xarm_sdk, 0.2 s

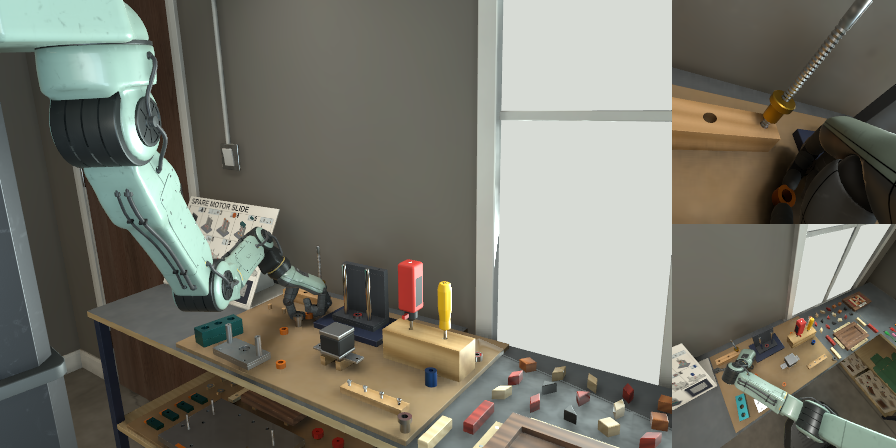R 659 305 9, 0 0 -100, 84 -54 0, 6, tips 22 37 128, 24 73 130, 8 53 84, -13 48 75. Base. Camera -233 -786 641, 66 71 -26, 72 -69 -6
arm.set_servo_cartesian([658.5, 304.9, 9.1, 179.8, -0.1, 57.2])
arm.set_gripper_position(47)
arm.move_thumb(22.4, 37.2, 127.9)
arm.move_index(24.0, 72.8, 129.7)
arm.move_middle(8.3, 52.5, 84.0)
arm.move_ring(-13.4, 48.2, 74.8)
base.move(0.0, 0.0, 0.0)

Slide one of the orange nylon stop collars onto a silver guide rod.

arm.set_servo_cartesian([658.6, 304.9, 9.2, 179.8, -0.1, 57.2])
arm.set_gripper_position(0)
arm.move_thumb(22.6, 40.1, 126.9)
arm.move_index(24.0, 69.3, 128.7)
arm.move_middle(8.3, 52.5, 80.0)
arm.move_ring(-13.4, 48.7, 71.8)
